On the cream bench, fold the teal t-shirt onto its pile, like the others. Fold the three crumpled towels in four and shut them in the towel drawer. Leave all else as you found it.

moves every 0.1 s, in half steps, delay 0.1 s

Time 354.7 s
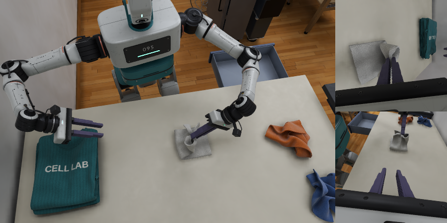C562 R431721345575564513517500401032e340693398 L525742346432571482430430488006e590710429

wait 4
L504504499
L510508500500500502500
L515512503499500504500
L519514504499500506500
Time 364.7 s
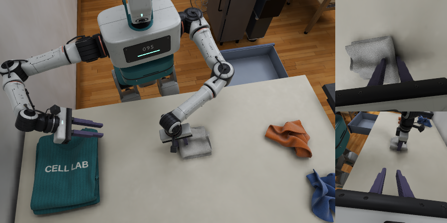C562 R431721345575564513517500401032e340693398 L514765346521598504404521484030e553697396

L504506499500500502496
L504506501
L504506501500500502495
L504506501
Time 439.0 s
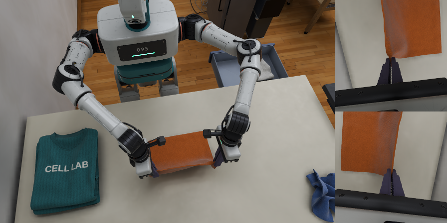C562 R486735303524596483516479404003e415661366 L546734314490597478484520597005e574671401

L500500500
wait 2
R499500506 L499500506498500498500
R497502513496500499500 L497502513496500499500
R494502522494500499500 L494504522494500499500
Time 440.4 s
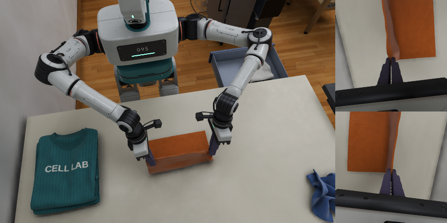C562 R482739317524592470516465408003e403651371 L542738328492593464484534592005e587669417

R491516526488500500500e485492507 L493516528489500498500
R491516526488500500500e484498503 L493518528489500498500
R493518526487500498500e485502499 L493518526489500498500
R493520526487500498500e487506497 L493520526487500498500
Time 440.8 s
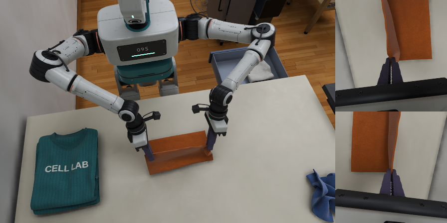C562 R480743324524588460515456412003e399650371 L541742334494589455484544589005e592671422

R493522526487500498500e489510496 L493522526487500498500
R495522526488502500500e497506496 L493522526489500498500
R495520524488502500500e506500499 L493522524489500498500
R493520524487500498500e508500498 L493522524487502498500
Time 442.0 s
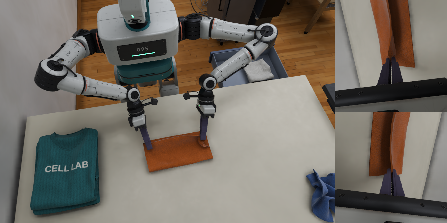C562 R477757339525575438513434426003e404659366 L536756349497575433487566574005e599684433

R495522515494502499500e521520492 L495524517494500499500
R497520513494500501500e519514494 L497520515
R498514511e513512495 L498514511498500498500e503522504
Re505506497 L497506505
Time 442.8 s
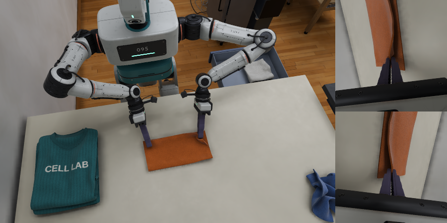C562 R476762343526571435512431429003e407663364 L535762353498571430488569571004e600689433

R499496496500500500519 L501496496500500500518
R501492494 L503492493
R500488492 L500490492
R500488492 L501490494
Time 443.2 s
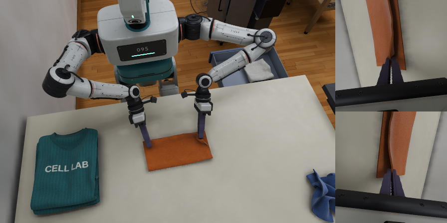C562 R476761342526571435512431429003e406662365 L536761352498571430488569571023e600688433

hold
L502498498
hold
L500500500
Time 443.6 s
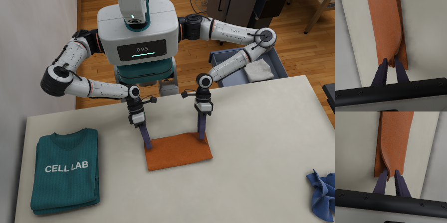C562 R476759341526571435512431429022e406661365 L536760352498571430488569571022e600688433

R499500506502500502500 L504500507
R498498513507500503500 L509500514504500501500
R496496519509500502500 L513500522506500501500
R493496524513500502500 L516500527506500501500
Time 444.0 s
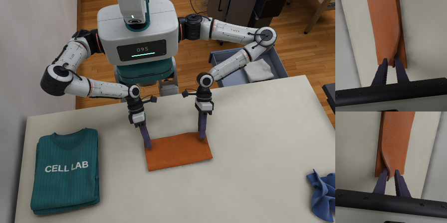C562 R475759343525574437513433427022e405660366 L537759354498573431488568572022e601688437

R491494524515500503500e486476513 L517502531509500502500
R491492524517500503500e487472515 L517500531511500502500
R491490524517500503500 L517494531513500502500
R490488522517500503500 L516490529513500502500
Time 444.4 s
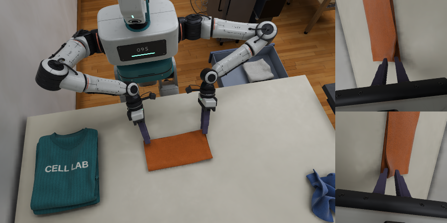C562 R473758348524581446514442420022e402654369 L541759361497577437487563577022e603687446

R490486520517500505500 L516486529513500502500
R490484520517500505500 L514482528513500502500
R493486516515500501500 L508484521511500502500
R496490509510500500500 L505488515508500500500
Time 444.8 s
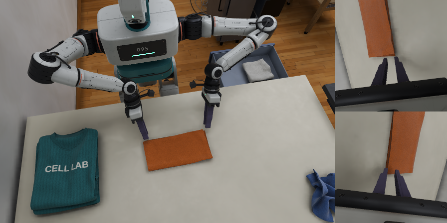C562 R471754353522588457515454413022e397650372 L544756367495583445486554583022e603687453

R497496505 L504494507504500501500
hold
hold
hold
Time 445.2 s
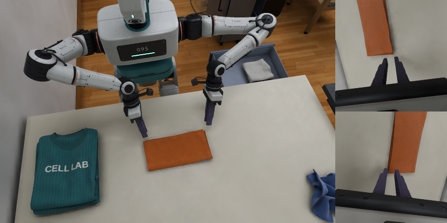C562 R471753354521589459515456412022e396650372 L545755368495584446486553584022e604687454

R493494497504500501500 L496494499502494502500
R487488497508500500500 L491486498507488505503
R482480493510500498500 L487478495511484506500
R478474492514498497503e451492520 L484474493514480507506
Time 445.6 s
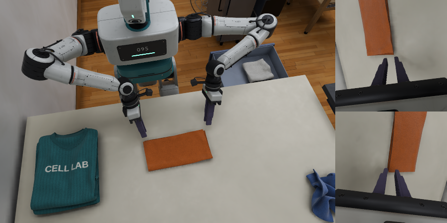C562 R469752353521590463515459410022e391649374 L543753368496586449479549585022e603684449

R474470491516498497500 L480472490514476509500
R472470491516498497505 L478472490517474511508e483460446
R472470491518498496500 L473472489517474511500
R472472491518498496500 L471476488517474511503
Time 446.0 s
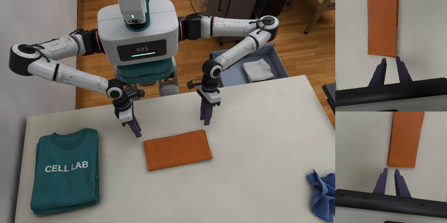C562 R463745351524593474516470406027e378650378 L539746366498591459460537584030e599676437

R474474491516498497500 L469482486517474511500
R474474493516498499503 L469486486516474509500
R472476493516498499500 L466492484516474509500
R472478491516498497500 L464496483514474507503
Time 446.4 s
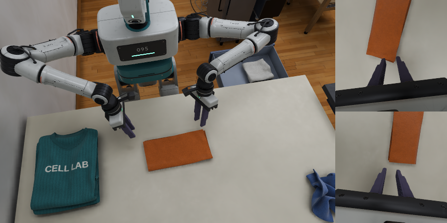C562 R457739350527595487517482403030e369654380 L532742363498596470441523578033e593671425

R473480489511500496500 L463500481509472504500
R473480487505500497500 L463500479506468501500e459476449
R473480487504500497500 L463500479506468501500e453476448
R473480487505500495500 L460500475504468501503
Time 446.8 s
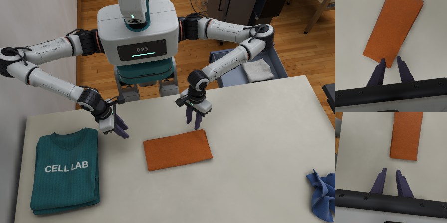C562 R450734347530595494517489402030e363658383 L522742358502598478423515561036e583666413

R475480487505500495500 L456504474506468499500
R475482489505500497500 L454504473506470499500
R473484487505500497500 L451504471506470501500
R475484487505500495500 L449506471504468501500
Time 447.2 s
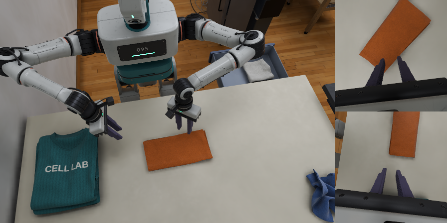C562 R445730344533594498516492402030e358661385 L513743353506598484411513544039e571664401

R475484487505500495500 L447508470504468499500
R473484489505498497500 L445510468506468499503
R475486489505498497500e491502508 L442512467506468501500
R475486487504500497500 L442514465504470501505
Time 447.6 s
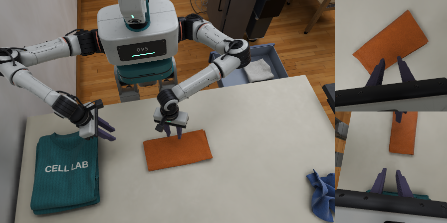C562 R439726342537593502517495402030e355663387 L501745346510599491403512521039e555665391

R475486487503500495500 L440516465504470499500
R475488487505500495500 L436518464506468499500
R477492488505500497500 L438520464506470499500
R479494488505500497500 L444520466504474501500
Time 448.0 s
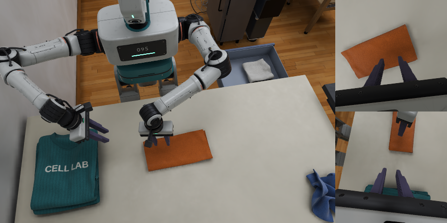C562 R434723339540592505517498401030e353665388 L487749338512599499401512498044e535671384

R484494491504500497500 L454518473502480502500
R489496494502500498500 L465514480500484500500
R493498497 L483508489
L495502495
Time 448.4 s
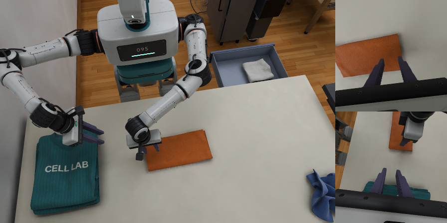C562 R431722337542591507517500401030e352666388 L478752333512599503402512483044e524676382

hold
hold
L500506498500500500500
L498516498
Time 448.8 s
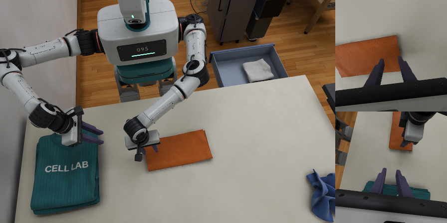C562 R431722337542591507517500401030e352666388 L478752333512599502402512483044e524676382

L496526499500500498500
L495532497501500496500
L493536497
L493536497500500498500
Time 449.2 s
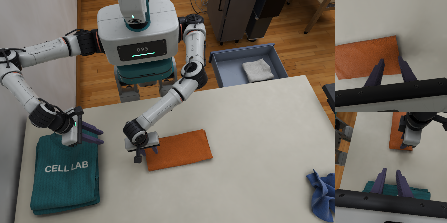C562 R431722337542591507517500401030e352666388 L477758332514599503402514483044e521680382

L495528497500500498500
L496518499500500498500
L498508500
hold
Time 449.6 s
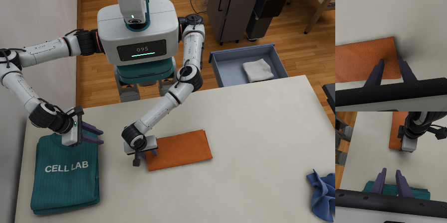C562 R431722337542591507517500401030e352666388 L476764332515599503403516483044e519683382

hold
L500500498
hold
hold
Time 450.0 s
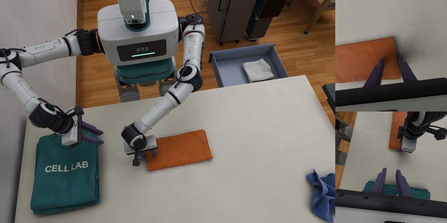C562 R431722337542591507517500401030e352666388 L476764332515599503403515483044e519683382

hold
L500504502
L500506502
L502508500
L502508500
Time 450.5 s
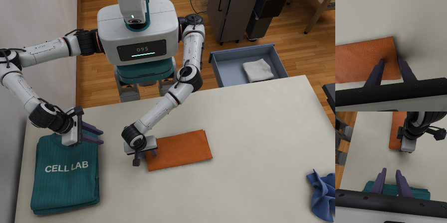C562 R431722337542591507517500401030e352666388 L476765332515599503403515483044e519684381

L502508500
L502508500
hold
L502506500500500500497
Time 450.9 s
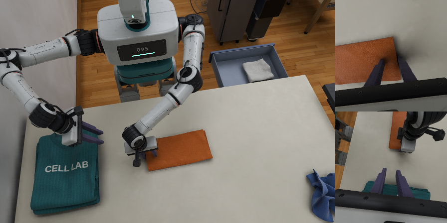C562 R431722337542591507517500401030e352666388 L476766332515599503403515483044e519684381

L502506502
L504508501500500498492
L506506501
L506506501502500500495
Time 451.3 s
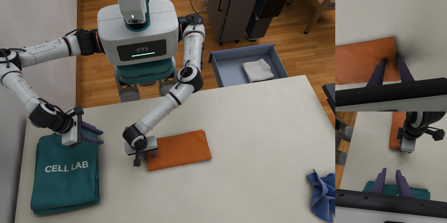C562 R431722337542591507517500401030e352666388 L477766332515599502403515483037e520684381

L508506500
L506504501500500498496
L509506502500500498500
L506506501500500500495
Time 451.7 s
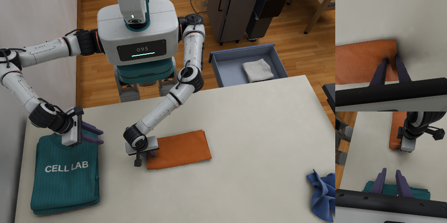C562 R431722337542591507517500401030e352666388 L477766332515599502403516483028e520684381

L506506501
L506506501500500500495
L506506501
L504508501502500500495
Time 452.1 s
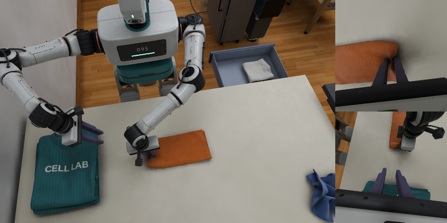C562 R431722337542591507517500401030e352666388 L479766332516599502403516483019e521683381

L506508501
L504508501500500502494
L506508501
L504508501500500500495
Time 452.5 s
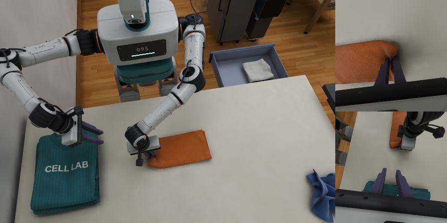C562 R431722337542591507517500401030e352666388 L480766332515599502403516483013e522683381

L506508501
L504510501500500500495
L506508501502500502495
L506508501502500502495
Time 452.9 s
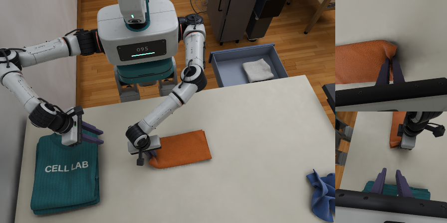C562 R430722337542591507517500401030e352666388 L480766333516599502403516483010e523683381

hold
hold
hold
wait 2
L504498501501500496500
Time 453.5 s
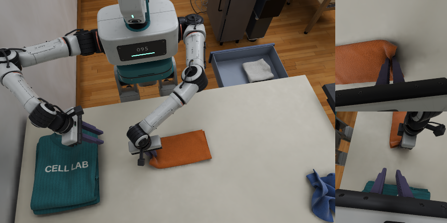C562 R430722337542591507517500401030e352666388 L480766333515599503403515484009e524683381

L504486501502498491500
L504474501502498489500
L506464501502500487500
L513458502502500489500
